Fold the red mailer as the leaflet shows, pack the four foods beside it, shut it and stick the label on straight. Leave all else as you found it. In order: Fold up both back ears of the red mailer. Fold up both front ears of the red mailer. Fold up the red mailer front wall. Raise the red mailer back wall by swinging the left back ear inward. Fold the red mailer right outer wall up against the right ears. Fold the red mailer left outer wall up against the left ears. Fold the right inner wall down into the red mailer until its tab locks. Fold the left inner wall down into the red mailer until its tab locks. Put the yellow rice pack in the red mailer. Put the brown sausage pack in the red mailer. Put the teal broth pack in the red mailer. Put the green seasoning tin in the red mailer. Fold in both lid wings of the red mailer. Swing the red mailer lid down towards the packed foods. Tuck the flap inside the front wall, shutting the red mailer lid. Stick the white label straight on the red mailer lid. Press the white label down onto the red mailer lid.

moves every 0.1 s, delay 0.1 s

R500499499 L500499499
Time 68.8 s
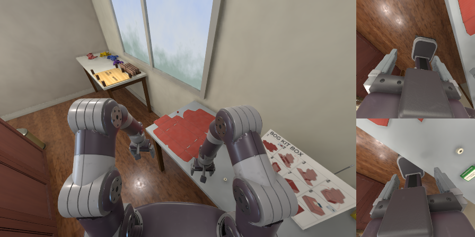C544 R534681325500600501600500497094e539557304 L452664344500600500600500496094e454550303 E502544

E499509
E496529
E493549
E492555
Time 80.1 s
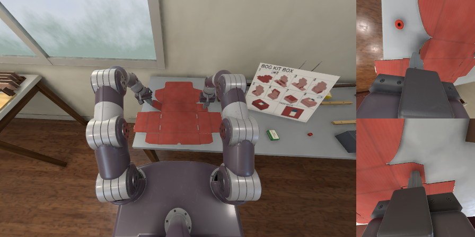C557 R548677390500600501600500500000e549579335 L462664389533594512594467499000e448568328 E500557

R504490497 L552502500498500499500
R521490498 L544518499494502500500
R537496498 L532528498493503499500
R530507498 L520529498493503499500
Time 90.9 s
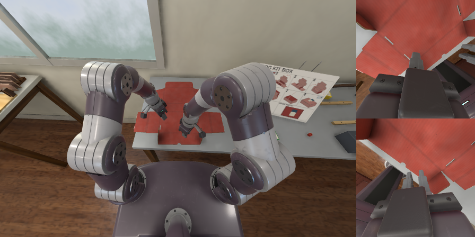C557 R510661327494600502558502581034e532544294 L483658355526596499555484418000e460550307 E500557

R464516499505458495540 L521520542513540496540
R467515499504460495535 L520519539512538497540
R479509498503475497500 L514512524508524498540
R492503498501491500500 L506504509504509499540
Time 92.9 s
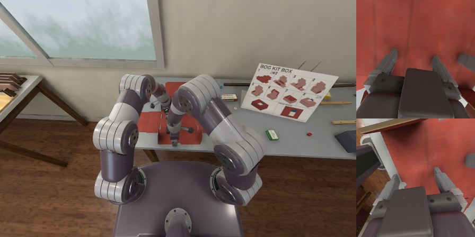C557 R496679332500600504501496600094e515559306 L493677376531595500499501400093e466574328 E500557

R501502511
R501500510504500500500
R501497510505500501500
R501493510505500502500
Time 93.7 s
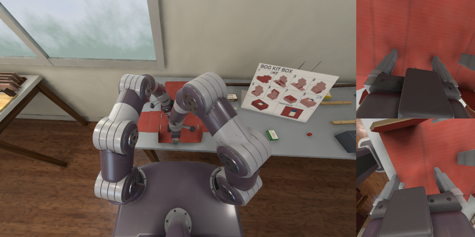C557 R497674333495599512500488599094e519555303 L493677376531595501500501400093e466574327 E500557

R499477510510499509500
R499484509507500506500
R499492507e508497492
R498497505502500501500e508503491 Le502502505
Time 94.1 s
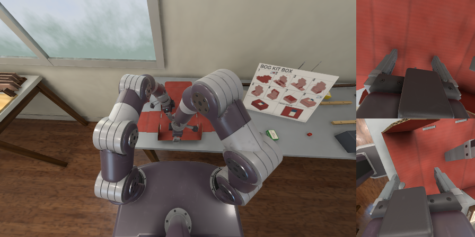C557 R497668335487597519501481598094e522550298 L493676375530595501500501400093e466573327 E500557

hold
R499498506501500501482
R499496508498499504500
R500495511495499508460
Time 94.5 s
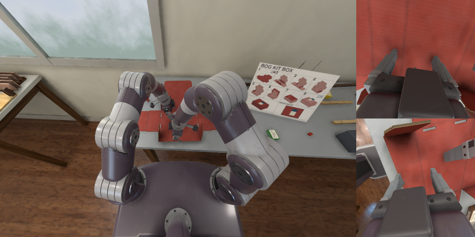C557 R497666336485597519501481598076e525550298 L493676375531595501500501400094e467572328 E500557

R500495512490499509460
R499496512485499506460
R499498509487499503464
R500501504
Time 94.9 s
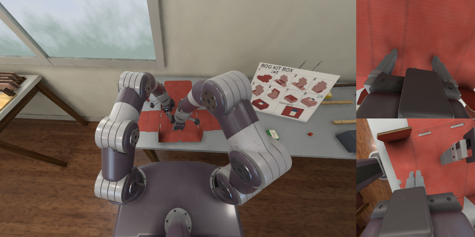C557 R496665340476597502501499600000e529553302 L493676375530595501500501400094e466572327 E500557

R500502501
R501502500
L500501499500500501500
R500501500 L498487503500500503500
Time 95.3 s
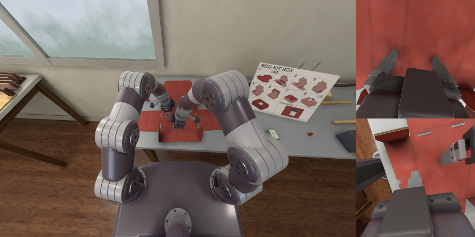C557 R496666340476597501500499600000e529554303 L493676375530595500500501400094e466572328 E500557

L491479514502500508500
R500499498500500500500 L483481526503500515500
Re503506494 L477489532504500518500e505503505
L472494533505499518500
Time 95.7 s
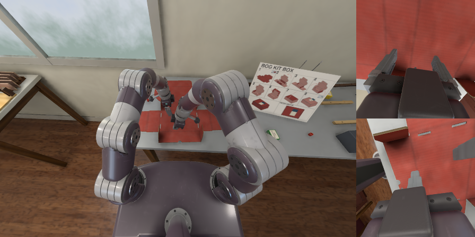C557 R496665340476597501500500600000e529555302 L487669384512599504500504400094e468570327 E500557

L467498523503499514500
L462500511502500507500
L469501502
L485501499
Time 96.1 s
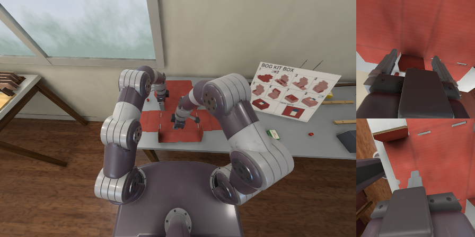C557 R496665340476597500501500600000e529555300 L474669390500600507499507400094e466572329 E500557

hold
hold
R501500498500500499540 L501495499
R500502489502500493540 L501472498
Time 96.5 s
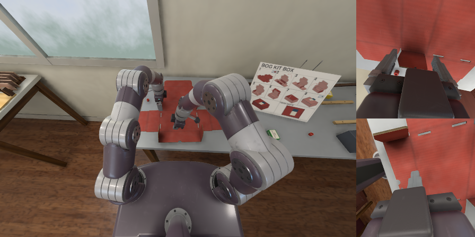C557 R496665339476597500500500600007e529555300 L472668390500600507499507400094e464571329 E500557

R499505480503499487540 L505452495499500497500
R498508476504499485540 L524462481497499487500
R499511478505499486540 L544488468495498477500
R499515488504499491518 L545517467495499478500
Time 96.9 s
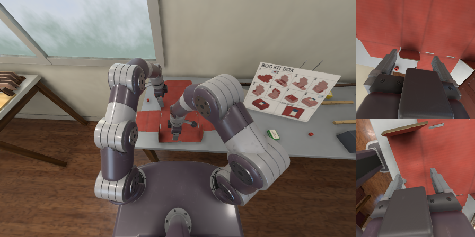C557 R496669331496600506499494600087e522554297 L482655383517598504501504400094e464562323 E500557

R500518497 L535536474496499485500
R501516502500500500500 L521544484498499492500
R501511502 L509542492
R500507501 L503534495
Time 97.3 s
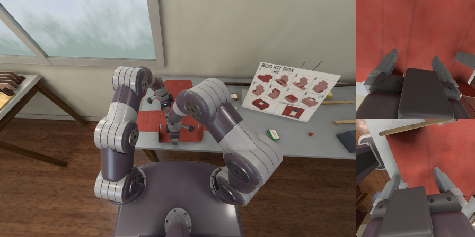C557 R496675331498600507498493600094e518558299 L491672376530595501503500400094e465569326 E500557

R500506500 L501523497
R501504500 L500512498
hold
hold
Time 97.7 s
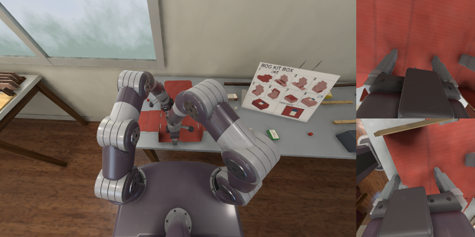C557 R496677332498600507498493600094e518559302 L491676377531595501503501400094e465572329 E500557

R501503504
R501502507501500500500
R500502511503500501500
R500501513
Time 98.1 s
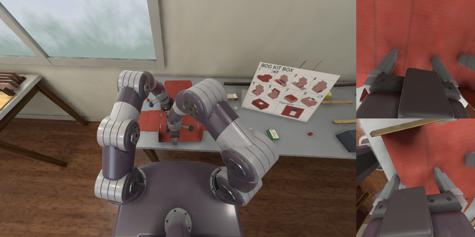C557 R496677333498600506499494600094e518560303 L491675377531595501503501400094e466572329 E500557

R500498512504499502500
R500494510505499502500
R500488511508499504500 L501512497499501500500
R499484512509499505500 L501512497
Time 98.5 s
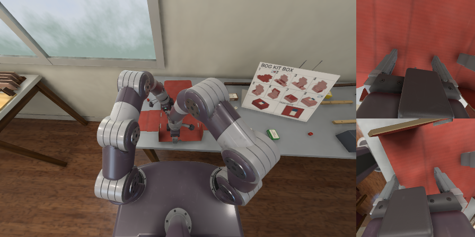C557 R496674335495599510498490599094e520558302 L491675378531595502503501400094e466572330 E500557

R500480514509499507500
R500479515508499508484
R500482515503498510500
R500486517496498511460
